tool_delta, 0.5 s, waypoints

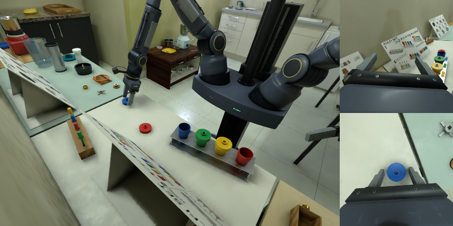R -197 507 707, -29 95 -16, -48 0 88, 69. L 359 250 205, -98 7 -20, -17 35 92, 110. Base. Camera 1329, 3 64 77, 100 -5 0

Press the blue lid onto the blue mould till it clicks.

R499500504500500500454 L500500500
